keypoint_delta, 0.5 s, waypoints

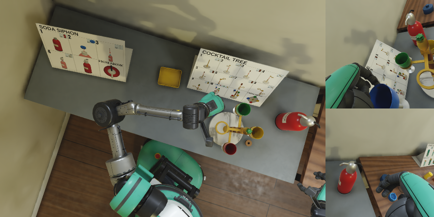R 556 961 -214, -8 98 16, 89 -1 46, 58, tips 15 11 124, 24 83 125, 6 84 125, -10 40 66, -21 39 59. L 193 987 56, 0 100 0, -89 0 -46, 35, tips 15 -12 124, 15 -79 125, 6 -45 63, -10 -43 56, -22 -42 51. Base. Camera 1414, 1 100 6, 100 -1 0

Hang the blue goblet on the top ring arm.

R500501499496499499504499503t500500500i500500500m500500500r500500500l499500500 L570490424513500506487500492t501486498i502513498m500500500r500501500l500500500
